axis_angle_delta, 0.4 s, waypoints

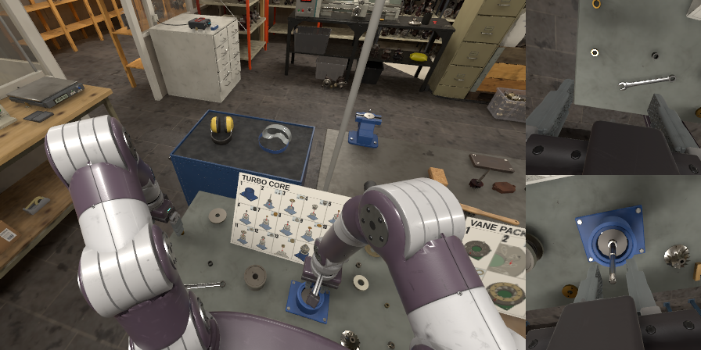R 307 -54 1037, 1 0 -100, 0 -100 0, 32. L 323 434 1112, 0 0 -100, 0 -100 0, 94. Base. Camera 20 25 1762, 67 19 -72, 28 -96 0

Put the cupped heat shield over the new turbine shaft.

right position: 4.3 -3.8 4.9; rotation: 0.12 -0.66 -0.74 0.1; gripper: 8.4
left position: -0.1 0.0 0.1; rotation: 0.69 -0.72 -0.02 0.1
base: 0.0 0.0 0.0
